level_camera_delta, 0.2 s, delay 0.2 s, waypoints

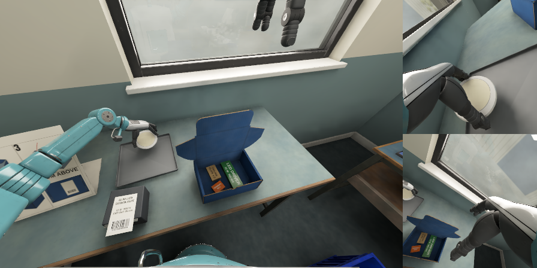R 108 34 260, 0 100 0, 0 0 100, 96, tips 15 -12 123, 21 106 124, 4 106 125. L -277 508 456, 3 100 2, -71 3 -70, 96, tips 15 16 121, 21 -102 125, 4 -97 125. Base. Head 0 46. Camera 578, 0 72 69, 100 0 0

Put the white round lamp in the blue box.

R501500499 L520410460501499500491t499494501i500504501m500505500 B500500500
